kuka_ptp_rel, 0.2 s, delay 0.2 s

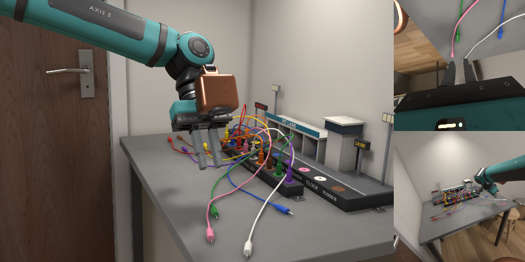R joints -2 -10 120 -36 74 103, 537 -113 104, 2 -57 -82, 100 2 1, 19. Camera 292 -757 342, 31 92 -25, 95 -32 1

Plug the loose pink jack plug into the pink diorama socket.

PTP_REL {A1 2.20, A2 0.29, A3 1.11, A4 -0.26, A5 -1.78, A6 0.52}
